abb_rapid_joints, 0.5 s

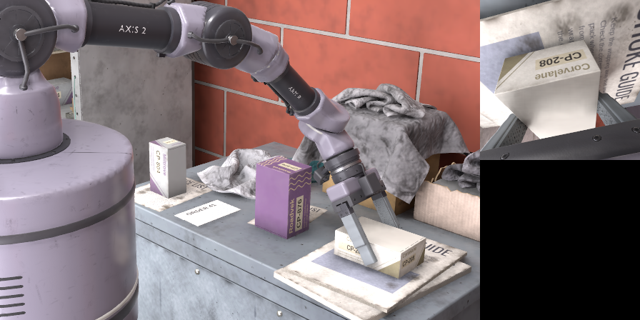R joints 52 91 41 -62 60 -85, 297 -586 45, -38 -42 -82, 74 -67 0, 89. Torso joints 488. Camera -970 -306 666, 94 -1 -34, 0 -100 2
MoveAbsJ [52.3,91.3,41.2,-62.3,59.7,-84.9], vmax, fine, tool0;
g_MoveTo 88.9;
Set_torso [488.4];

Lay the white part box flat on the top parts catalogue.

MoveAbsJ [52.3,92.6,39.4,-62.2,60.0,-85.5], vmax, fine, tool0;
g_MoveTo 101.9;
